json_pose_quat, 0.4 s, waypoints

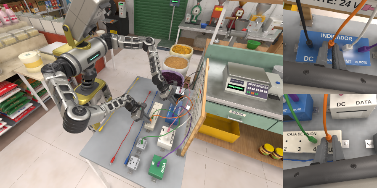R 502 -82 67, 67 14 -73, 21 -98 0, 12. L 619 114 81, 70 -7 -71, -9 -100 1, 11. Base. Camera 638 -545 747, -28 67 -69, 92 39 1
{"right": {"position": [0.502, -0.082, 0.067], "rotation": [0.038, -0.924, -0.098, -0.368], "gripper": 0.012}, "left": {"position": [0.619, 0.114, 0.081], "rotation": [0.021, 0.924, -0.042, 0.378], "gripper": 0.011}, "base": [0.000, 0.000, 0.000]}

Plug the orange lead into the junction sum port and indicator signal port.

{"right": {"position": [0.502, -0.082, 0.061], "rotation": [0.038, -0.924, -0.098, -0.367], "gripper": 0.000}, "left": {"position": [0.620, 0.114, 0.075], "rotation": [0.020, 0.926, -0.041, 0.376], "gripper": 0.000}}
